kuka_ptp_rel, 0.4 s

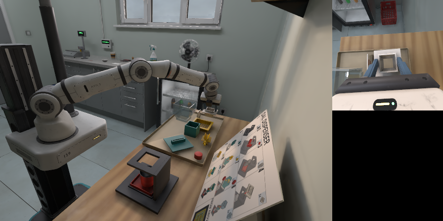R joints -43 66 40 29 55 -62, 601 630 913, -2 53 -85, 100 4 0, 54. Torso joints 477. Base. Camera 791 -349 1322, -42 81 -42, 88 47 4

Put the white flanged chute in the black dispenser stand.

PTP_REL {A1 4.83, A2 -15.88, A3 22.46, A4 3.78, A5 -3.26, A6 -9.08}
GRIP(44.5)
